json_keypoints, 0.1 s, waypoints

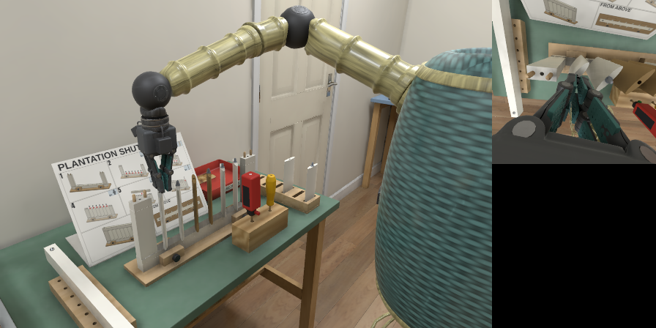R 698 131 248, -1 0 -100, -37 -93 0, 5. Base. Camera 113 673 623, 48 -78 -39, -85 -53 0
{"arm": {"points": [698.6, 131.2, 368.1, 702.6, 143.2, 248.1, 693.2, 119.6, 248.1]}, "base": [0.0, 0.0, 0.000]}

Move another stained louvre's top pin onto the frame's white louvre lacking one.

{"arm": {"points": [698.7, 131.5, 354.9, 701.9, 141.1, 235.0, 694.4, 122.3, 234.9]}, "base": [-0.1, 0.0, -0.001]}
